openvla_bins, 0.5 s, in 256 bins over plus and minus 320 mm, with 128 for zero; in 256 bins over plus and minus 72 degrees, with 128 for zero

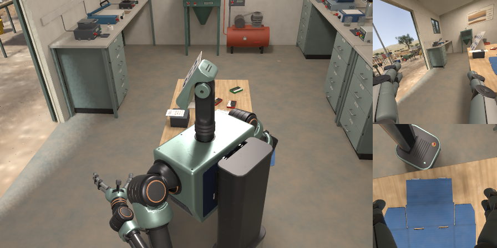R 70 193 1621, -7 93 35, -97 -14 18, 126, tips 0 -98 129, 12 94 133, -12 94 133. L -308 223 1323, -31 -52 79, 92 3 38, 126, tips 0 75 145, 12 -74 147, -12 -74 147. Base. Camera 1955, -4 -83 -56

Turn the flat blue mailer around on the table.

133 142 136 125 130 127 255 128 130 129 128 126 129 128 126 129 128 128 128 128 128 128 255 128 128 128 128 128 128 128 128 128 128 128 128
